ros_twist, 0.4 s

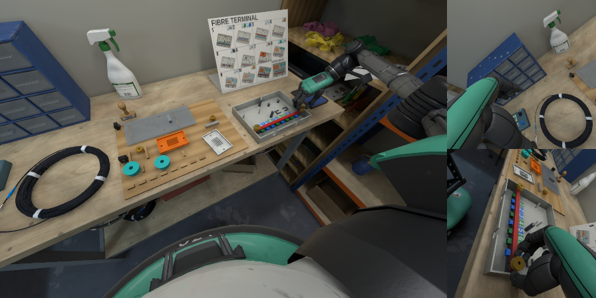R 476 -503 955, 1 0 -100, 14 99 0, 23, tips 15 27 124, 24 66 125, 6 65 125, -10 40 66, -21 39 60. L 361 378 1301, 0 -1 -100, -99 -16 0, 96, tips 15 12 123, 21 -106 124, 4 -106 125, -13 -107 122, -28 -104 102. Base. Head -18 52. Camera 95 -22 1364, 54 -19 -82, -30 -95 2

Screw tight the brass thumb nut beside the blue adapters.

right_twist: {linear: {x: 0.000, y: 0.005, z: 0.000}, angular: {x: 0.01, y: 0.01, z: -1.60}}
right_gripper: {position: 0.006}
right_thumb: {thumb_x: 0.003, thumb_y: 0.033, thumb_z: -0.008}
right_index: {index_x: -0.003, index_y: -0.013, index_z: -0.003}
right_middle: {middle_x: 0.000, middle_y: -0.014, middle_z: -0.006}
right_ring: {ring_x: 0.000, ring_y: 0.001, ring_z: -0.007}
right_little: {little_x: 0.001, little_y: 0.001, little_z: -0.007}
left_twist: {linear: {x: 0.000, y: 0.000, z: 0.000}, angular: {x: 0.00, y: 0.00, z: 0.00}}
left_gripper: {position: 0.096}
left_thumb: {thumb_x: 0.000, thumb_y: 0.000, thumb_z: 0.000}
left_index: {index_x: 0.000, index_y: 0.000, index_z: 0.000}
left_middle: {middle_x: 0.000, middle_y: 0.000, middle_z: 0.000}
left_ring: {ring_x: 0.000, ring_y: 0.000, ring_z: 0.000}
left_little: {little_x: 0.000, little_y: 0.000, little_z: 0.000}
cmd_vel: {linear: {x: 0.000, y: 0.000}, angular: {z: 0.000}}
head: {pan: 0.00, tilt: 0.00}
